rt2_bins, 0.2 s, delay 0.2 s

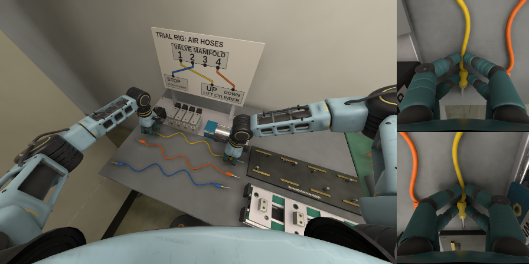R 390 -156 17, 0 0 -100, 92 -39 0, 1, tips 19 -8 132, 19 9 132, -19 10 129, -19 -14 130. L 552 218 16, -1 0 -100, -92 40 1, 1, tips 19 7 132, 19 -9 132, -19 -11 129, -19 13 131. Base. Head -2 54. Camera 126 -2 586, 59 -2 -81, -3 -100 0

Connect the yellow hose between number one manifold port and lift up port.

0 129 141 138 128 128 166 255 128 128 128 128 128 128 128 128 128 128 128 128 120 121 137 128 128 93 255 128 128 128 128 128 128 128 128 128 128 128 128 128 128 128 128 128
